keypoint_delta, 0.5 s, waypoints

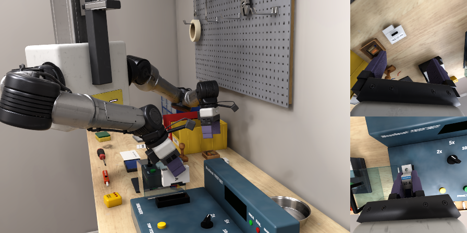R -14 370 927, 46 88 15, 31 0 -95, 18. L 128 387 1329, 6 99 -14, -39 -11 -92, 94. Base. Camera 537, -1 23 97, 100 5 0

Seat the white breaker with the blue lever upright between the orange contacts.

R484532502507501478494501511 L501500500499500500499500500 B500500500
